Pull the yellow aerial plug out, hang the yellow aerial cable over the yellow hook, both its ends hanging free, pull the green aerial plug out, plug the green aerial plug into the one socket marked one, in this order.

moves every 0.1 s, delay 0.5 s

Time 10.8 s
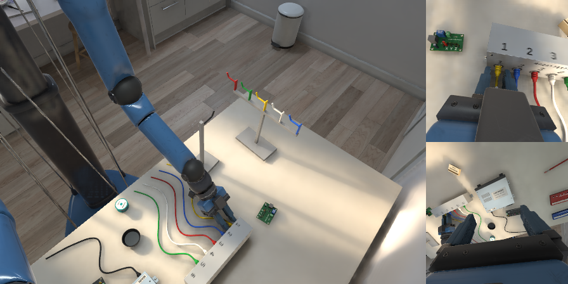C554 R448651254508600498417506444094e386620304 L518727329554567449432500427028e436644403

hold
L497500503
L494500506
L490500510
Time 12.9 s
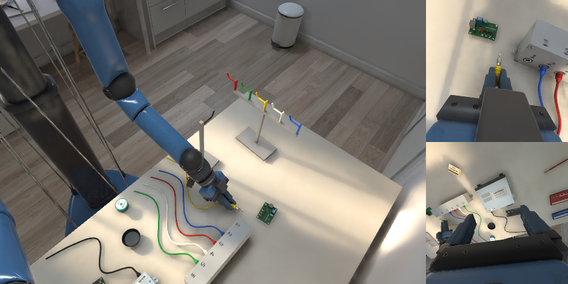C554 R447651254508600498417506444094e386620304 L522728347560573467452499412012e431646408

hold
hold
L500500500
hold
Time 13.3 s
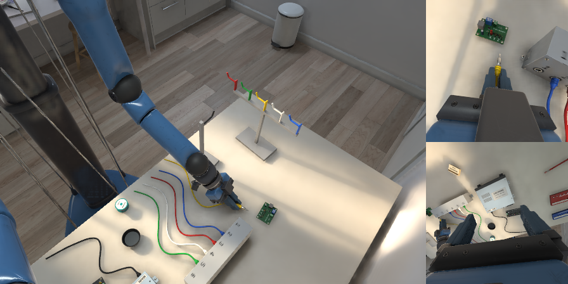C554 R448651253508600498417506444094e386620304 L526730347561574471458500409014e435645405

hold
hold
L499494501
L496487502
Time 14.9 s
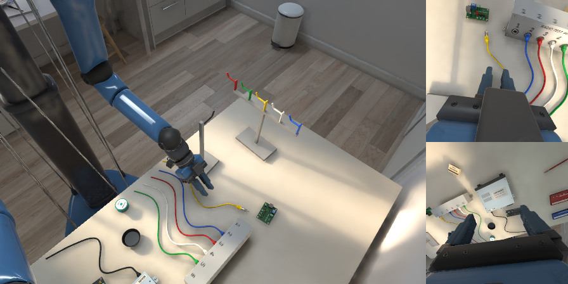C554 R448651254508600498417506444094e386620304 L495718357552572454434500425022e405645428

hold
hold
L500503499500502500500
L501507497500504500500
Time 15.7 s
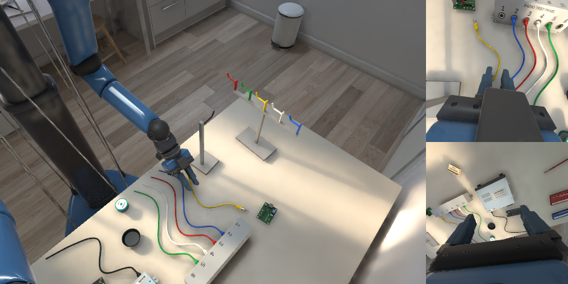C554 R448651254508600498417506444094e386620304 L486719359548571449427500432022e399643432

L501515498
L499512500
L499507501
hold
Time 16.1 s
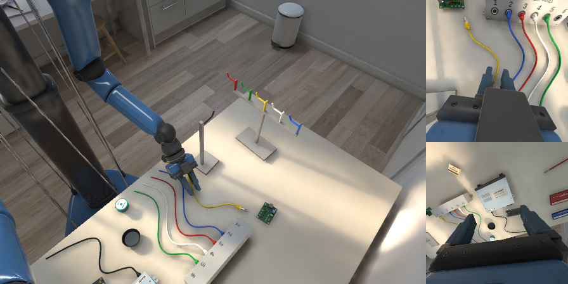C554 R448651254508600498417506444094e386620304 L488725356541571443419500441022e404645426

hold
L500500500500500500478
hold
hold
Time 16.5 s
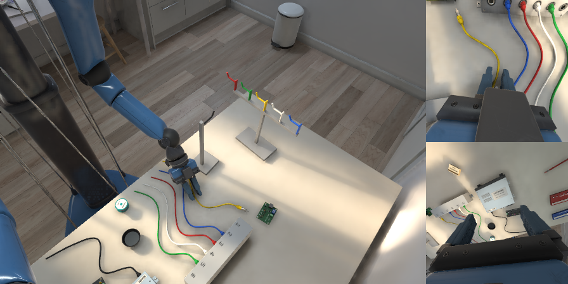C554 R448651254508600498417506444094e386620304 L488730356540571442418500443022e407646424

hold
hold
hold
hold
hold
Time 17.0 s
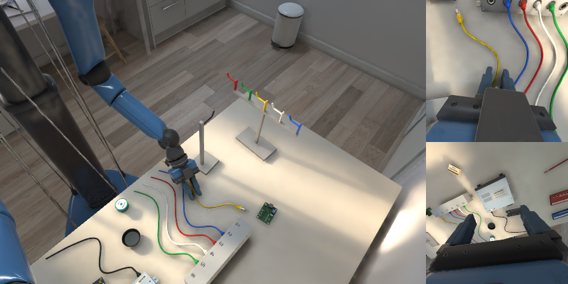C554 R448651254508600498417506444094e386620304 L489730356540571442418500443016e407646424

L501493499500499500500
L502485498500497499500
L504472498500494499500
L505460497499491499500
L507451496499489499500
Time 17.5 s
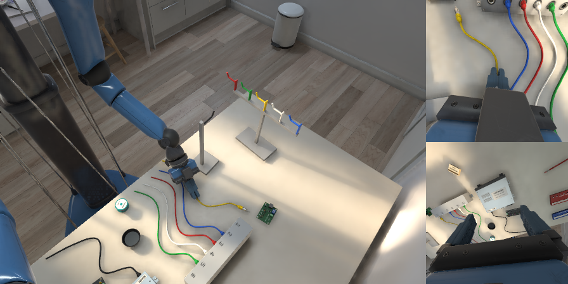C554 R448651254508600498417506444094e386620304 L488730356540571442418500443004e407646424

L508448496499488499500
L509446497499487498500
L510446498499486498500
L511446501499484499500
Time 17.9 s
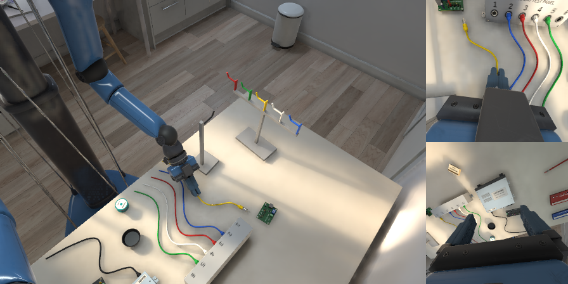C554 R448651254508600498417506444094e386620304 L490718355546570446423501436004e403644428

L513446505499482498500
L515447509499481498500
L516448513499480498500
L518451516500478498500
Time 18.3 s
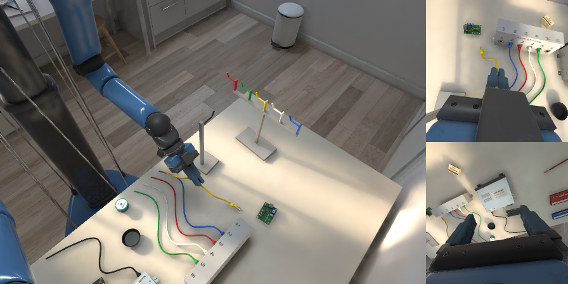C554 R448651254508600498417506444094e386620304 L494695354557568455437501422004e402643433

L518454519500477498500
L519456520499477498500
L519457520499477498500
L517460520500479498500
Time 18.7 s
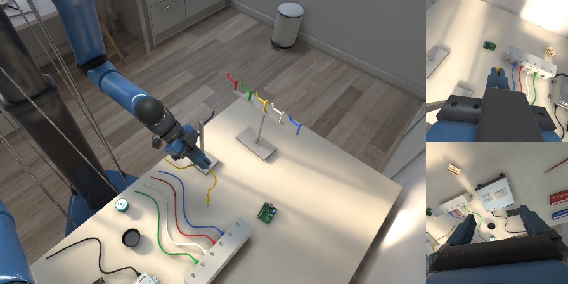C554 R448651254508600498417506444094e386620304 L500670358570566472462501408004e406644432

L514464517500482498500
L510474512500486499500
L506485508500491499500
L503493504
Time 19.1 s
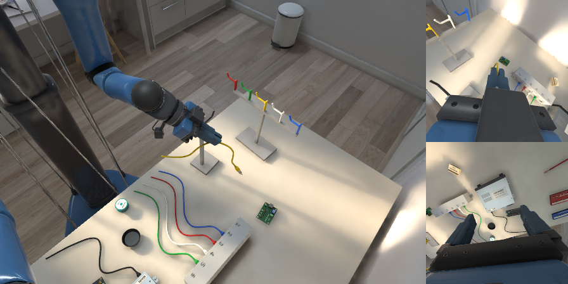C554 R448651254508600498417506444094e386620304 L508650366577563497496500400004e415646422

hold
hold
hold
hold
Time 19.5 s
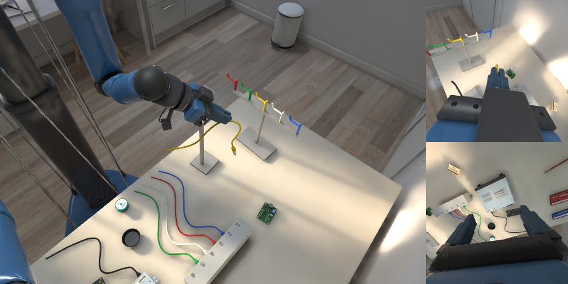C554 R448651253508600498417506444094e386620304 L513638372577562514518500402004e423647414

hold
hold
L500500499
hold
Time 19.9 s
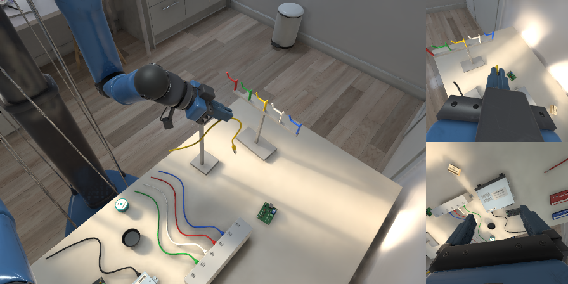C554 R448651254508600498417506444094e386620304 L513638373578561514518500402004e423647413

hold
hold
hold
hold
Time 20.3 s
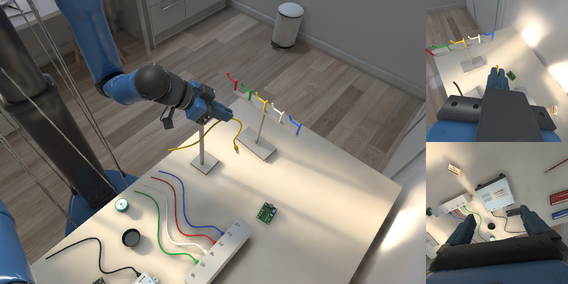C554 R448651254508600498417506444094e386620304 L513638372578562514518500402004e423647413

L501499501
L503494504500498500500
L505488508501496499500
L510478516501493498500
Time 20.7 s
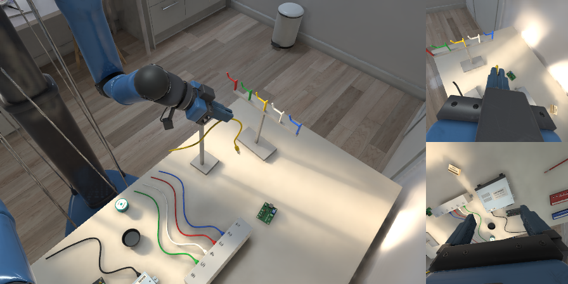C554 R448651254508600498417506444094e386620304 L513638372578562514518500402004e423647413

L514469523501490498500
L517462528502488497500
L520460532502486496500
L522464536501487497500
L525469539501489498500
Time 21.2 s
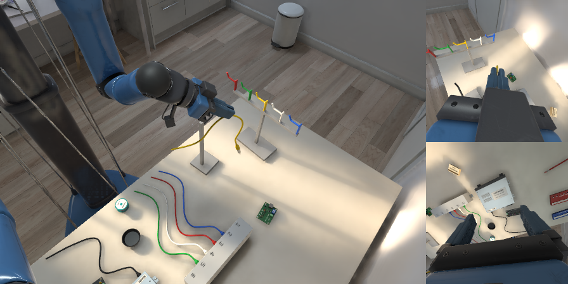C554 R448651254508600498417506444094e386620304 L515634375577561518522500403004e426646410

L528478541501491498500
L530487544501493498500
L531494545501496498500
L531500544501497498500
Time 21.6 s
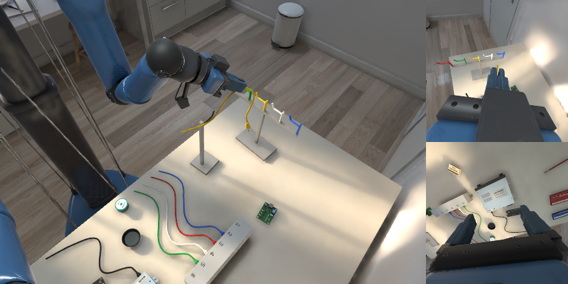C554 R448651254508600498417506444094e386620304 L523618388575557533540500408004e439643402

L530507543501496499500
L527515539500496499500
L518532525500496499500
L508547510501495499500
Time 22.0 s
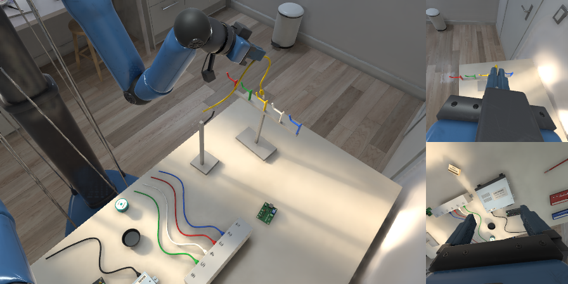C554 R448651253508600498417506444094e386620304 L536609407572554543551500414004e451640403

L501554501501495499500
L497555496500496499500
L495554495500496499500
L495551495500496500500
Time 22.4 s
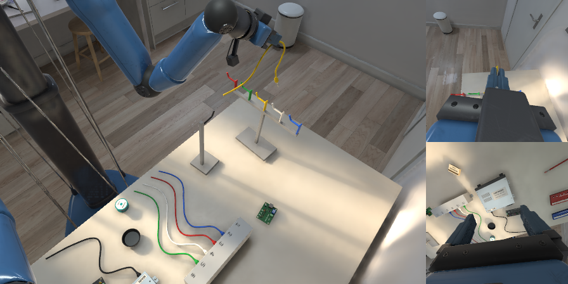C554 R448651254508600498417506444094e386620304 L549614425570553548557500418004e452641410

L496543496500497500500
L496533496500498500500
L495526495
L494521495
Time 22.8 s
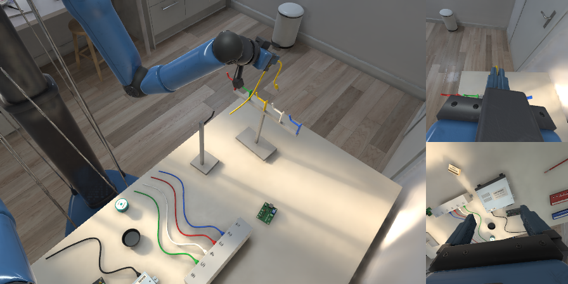C554 R448651254508600498417506444094e386620304 L549638426567552554563500422004e440644411

L494520495
L494519494
L495516495
L496513497
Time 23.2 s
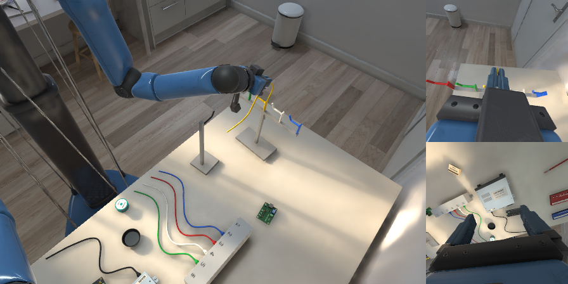C554 R448651254508600498417506444094e386620304 L547655424564551557566500425004e435645412

L498507498
hold
hold
hold
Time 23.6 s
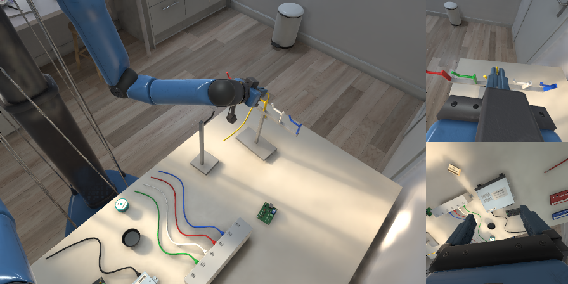C554 R448651254508600498417506444094e386620304 L545664421564551557566500425004e432646413

hold
hold
L499499501
hold
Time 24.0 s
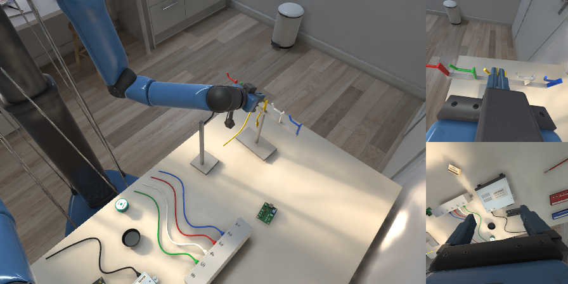C554 R448651254508600498417506444094e386620304 L544667420564552557566500425004e431646413

hold
hold
hold
hold
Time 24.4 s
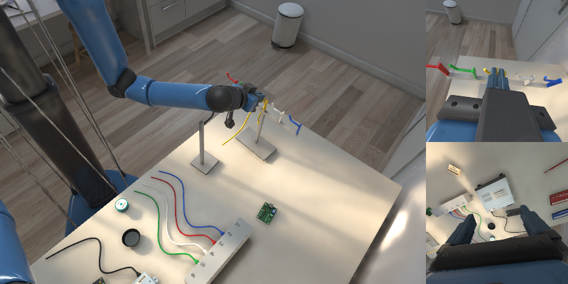C554 R448651254508600498417506444094e386620304 L544667420564552557566500425004e431646413

hold
hold
hold
L500500500500500500510
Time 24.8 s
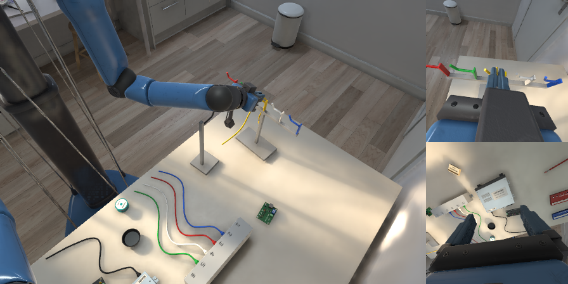C554 R448651254508600498417506444094e386620304 L544667421564552557566500425004e431646413

hold
hold
hold
hold
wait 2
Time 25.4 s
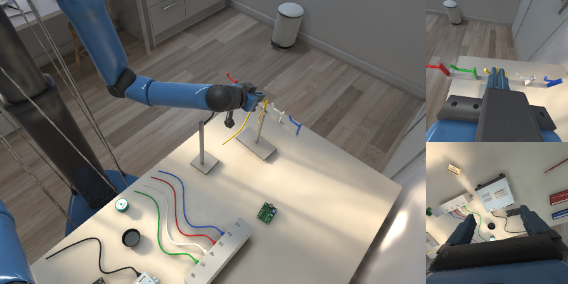C554 R448651254508600498417506444094e386620304 L544667421564552557566500425005e431646413

hold
hold
hold
L498494499
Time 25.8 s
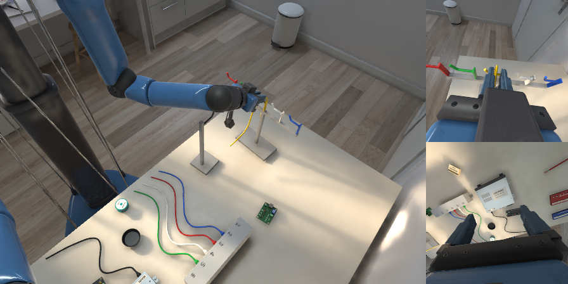C554 R448651254508600498417506444094e386620304 L544667421564552557566500425014e431646413

L496486496
L492478488500502500500
L488473479500504500500
L484480466500508501500
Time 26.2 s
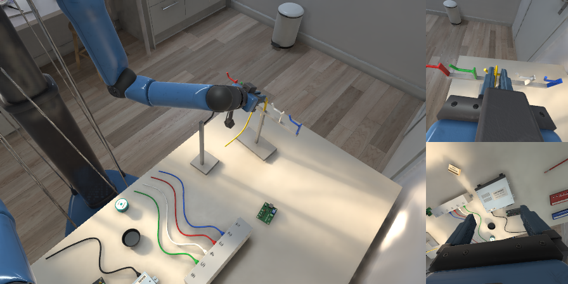C554 R448651254508600498417506444094e386620304 L544667421564552557566500425014e431646413

L482490454500513502500
L482495449500515502500
L482497448500515502500
L481497447500516503500
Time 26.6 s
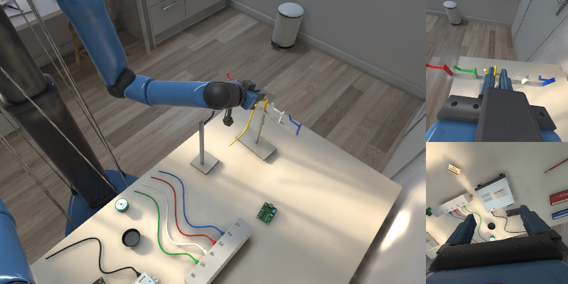C554 R448651254508600498417506444094e386620304 L541660417565552555564500424014e430646413

L481498447500516503500
L481502448500516502500
L480506448500517502514
L480512450500518503500
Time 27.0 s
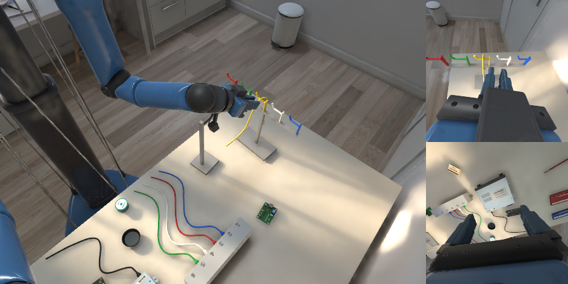C554 R448651254508600498417506444094e386620304 L533655396573553542549502413014e425647413

L481518453500518503500
L481524456499518503500
L481529460499518503500
L482534463500518503500
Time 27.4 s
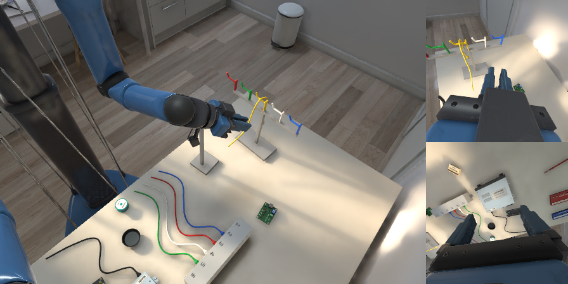C554 R448651254508600498417506444094e386620304 L525655373580556523526504403014e424647413

L483537465500519503500
L483539466499519503500
L482540467499518503500
L481541468500518503500
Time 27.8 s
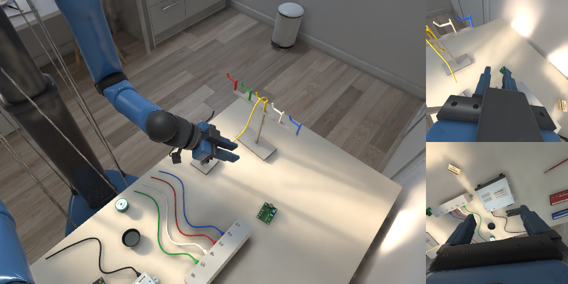C554 R448651254508600498417506444094e386620304 L516663353580559502499504400028e422647414

L481541468500518503500
L482541468499518503500
L481540467499518503500
L479539467500517502500
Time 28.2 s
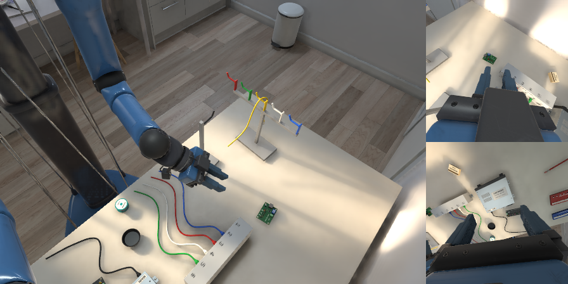C554 R448651254508600498417506444094e386620304 L509680337575563480472503404028e421647416

L477538468500514502500
L475533470500509502500
L475526474500505501500
L481517482
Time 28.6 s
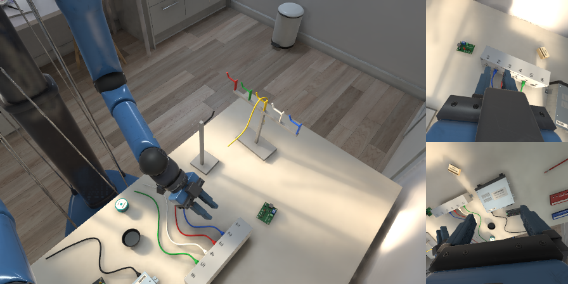C554 R448651254508600498417506444094e386620304 L501698323565565461447502415028e422647413

L488510490499501501500
L494504495
hold
L500500500
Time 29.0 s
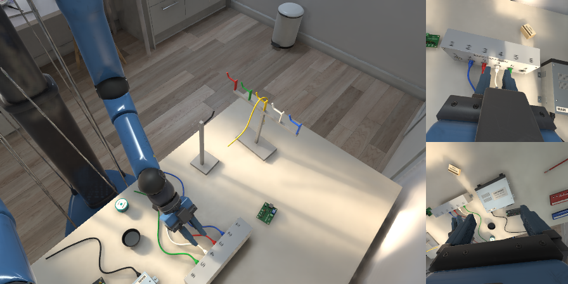C554 R448651254508600498417506444094e386620304 L490713309556567451433501426028e425646404

hold
hold
L502503499
L504507497
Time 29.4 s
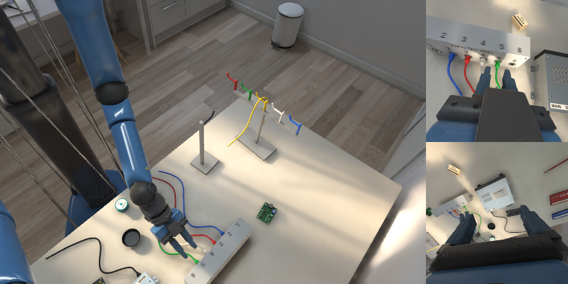C554 R448651254508600498417506444094e386620304 L486717304555567450432500426028e426645402

L506511495
L507515493
L508517492
L508516493
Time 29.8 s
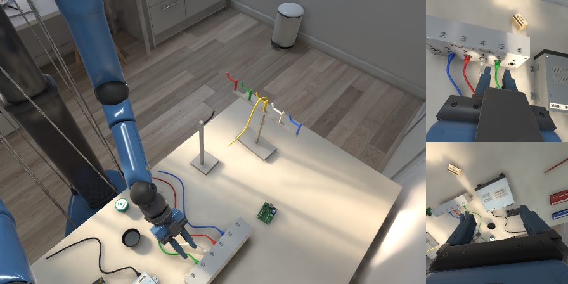C554 R448651254508600498417506444094e386620304 L486717305555567449432500427028e426645401

L506513495
L504509496
hold
hold
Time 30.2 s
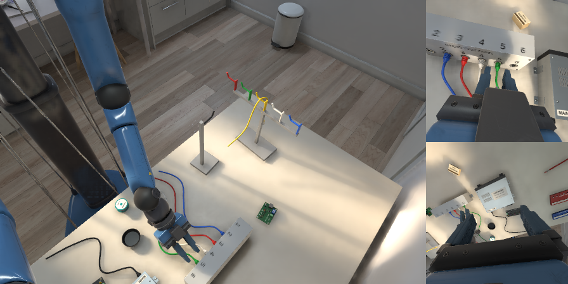C554 R448651254508600498417506444094e386620304 L489723302555567449432500427028e430643394

hold
L500500500500500500472
L500500500
hold
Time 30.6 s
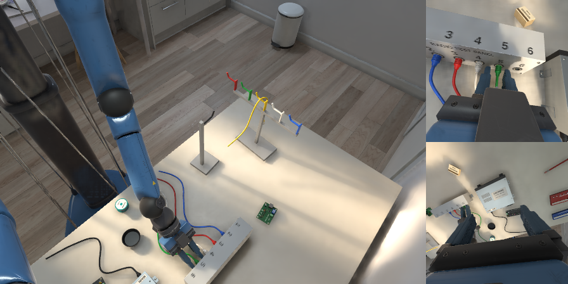C554 R448651253508600498417506444094e386620304 L492728299555567449432500427028e433641388

hold
hold
hold
hold
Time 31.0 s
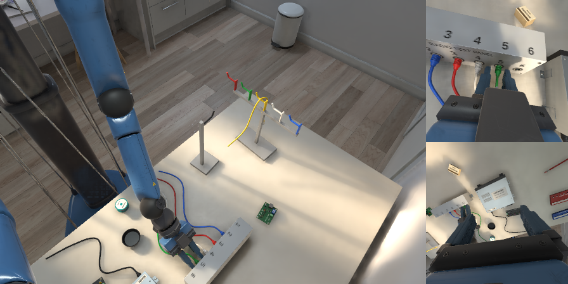C554 R448651254508600498417506444094e386620304 L491728300555567449432500427028e433641388

hold
L497500503
L494500506
L490500510
